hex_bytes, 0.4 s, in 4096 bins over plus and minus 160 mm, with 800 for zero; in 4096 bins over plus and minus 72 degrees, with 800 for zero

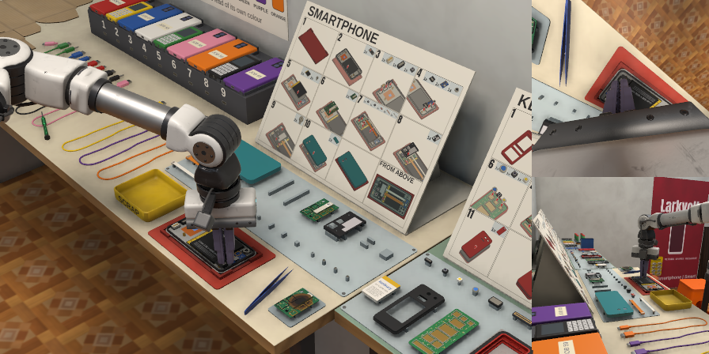R -110 925 1146, 0 100 1, -100 0 1, 3. Camera 949, -3 56 83, 100 5 0

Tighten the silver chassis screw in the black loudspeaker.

7FD7F980080F7F3D83F4B
